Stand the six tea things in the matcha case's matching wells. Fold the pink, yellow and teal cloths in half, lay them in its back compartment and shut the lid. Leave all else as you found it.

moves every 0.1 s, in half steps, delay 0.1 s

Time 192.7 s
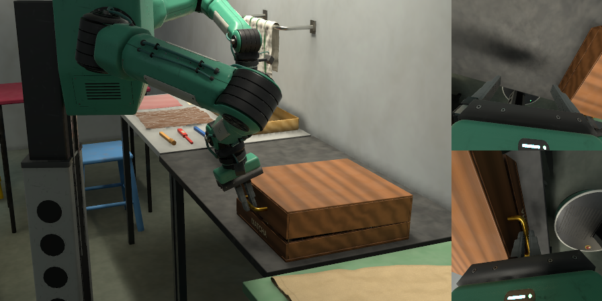C517 R515658640529595510411531467010e510566552 L518622743500600500547500412110e481539824

R490500504
R490504504
R490504504
R490504504
R490506504
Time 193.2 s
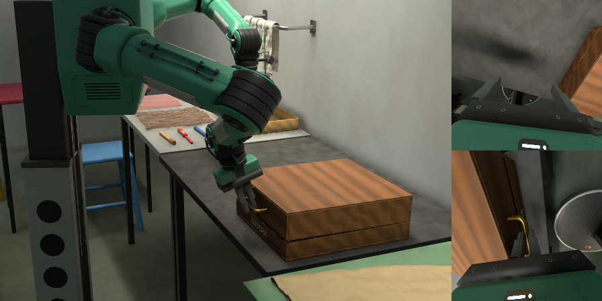C517 R515660640529595510411531467010e510567552 L518622742500600500547500412110e481539824

R490506504
R490506504
R490506504
R490508502
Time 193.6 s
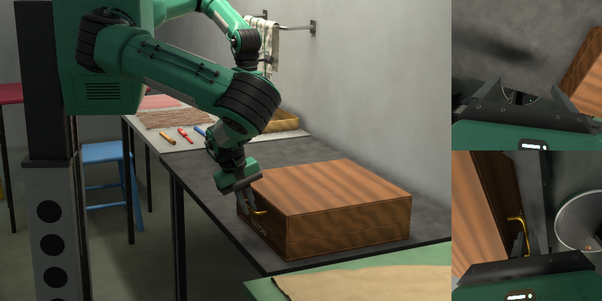C517 R515661640529595510411531467010e510568552 L518622742500600500547500412110e481539824

R490510502
R498498500500500500500
hold
hold
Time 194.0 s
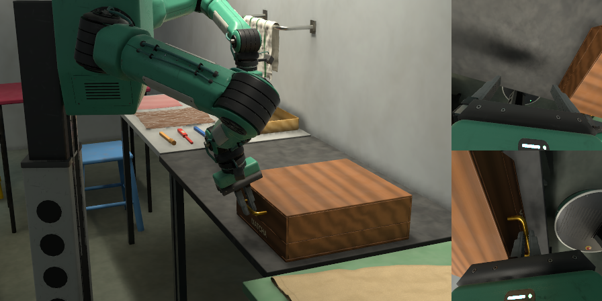C517 R515661640530595510411532466010e509568552 L518622743500600500547500412110e481539824

hold
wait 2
R498498500500502500514
hold
hold
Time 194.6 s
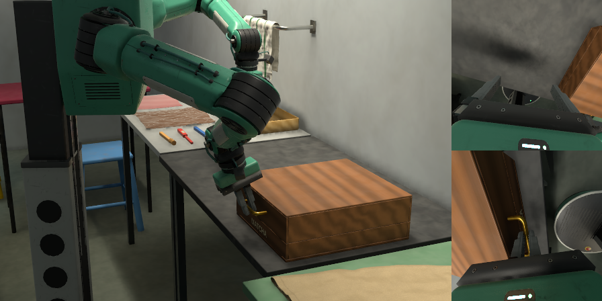C517 R515661640530595510411531466023e510568552 L518622743500600500547500412110e481539824

hold
hold
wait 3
R500500500
hold
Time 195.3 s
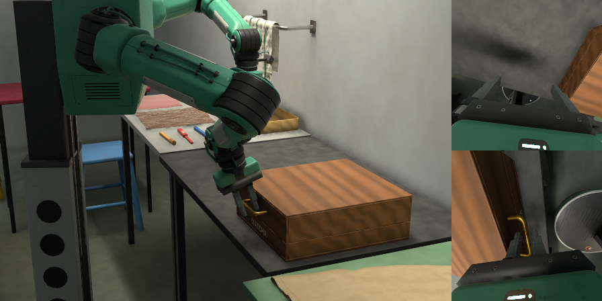C517 R515661640530595510411531467024e510568552 L518622743500600500547500412110e481539824

hold
hold
R496486499
R491470497
R489454496
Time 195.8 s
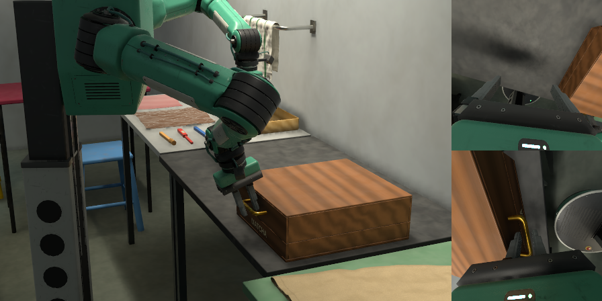C517 R515659640530595510411531467024e509567551 L518622743500600500547500412110e481539824

R487444494500500502510
R489438494499500504500e501456492
R489436496499500506532e503448493
R491438497497500507500
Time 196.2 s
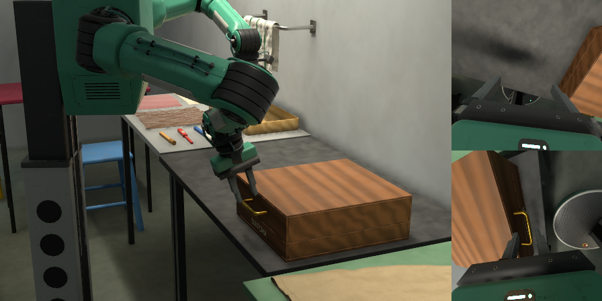C517 R513648639528596510410530467044e509558549 L518622743500600500547500412110e481539824

R494438499497500509528
R496438499496500511500
R496438499496500513521
R494444499496500513500e500452500 Le504500497
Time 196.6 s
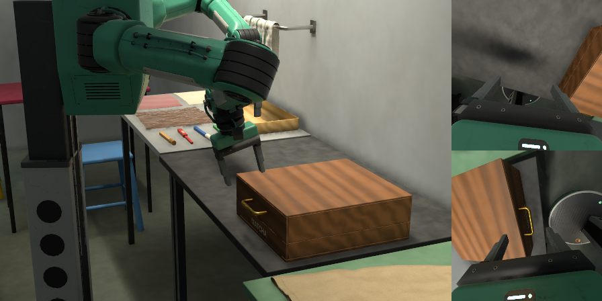C517 R512635639521597507409523466093e509548548 L518622743500600500547500412110e481539824

R494450499498502511508e500454500
R496460499497502507500e500468500
R498472498499500504500
R498488498
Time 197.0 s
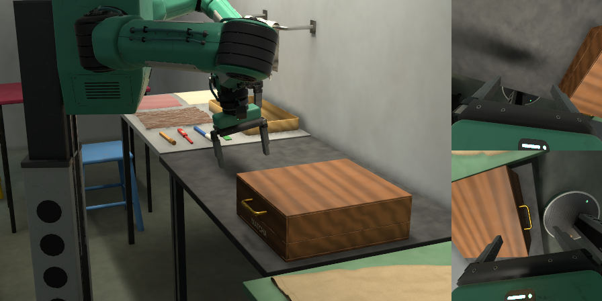C517 R512625639515599505407516467110e509541548 L518622743501600500547500412110e482538824

R498494498500500502500
hold
hold
hold
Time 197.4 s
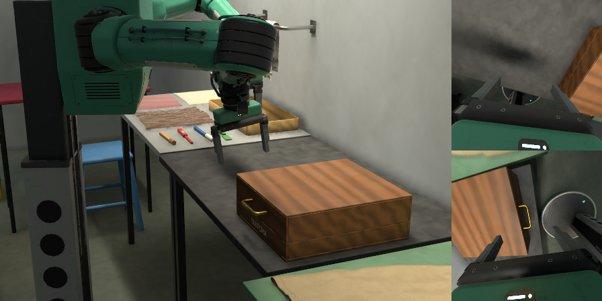C517 R511624639513599506407514467110e508541548 L518622743500600500547500412110e482538824

hold
hold
hold
hold
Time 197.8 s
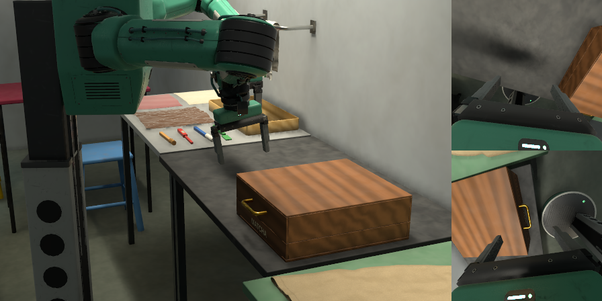C517 R512624639513599505407514467110e509541548 L518622743500600500547500412110e482538824

hold
hold
hold
hold
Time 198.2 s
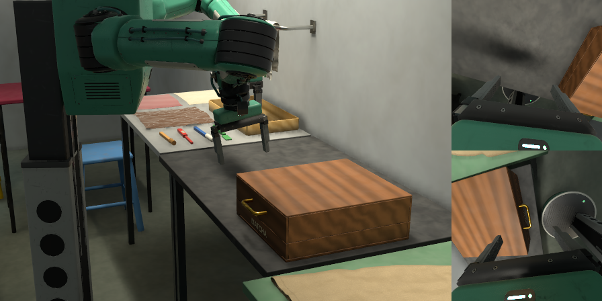C517 R512624639513599505407514467110e509541548 L518622743500600500547500412110e482538824

done
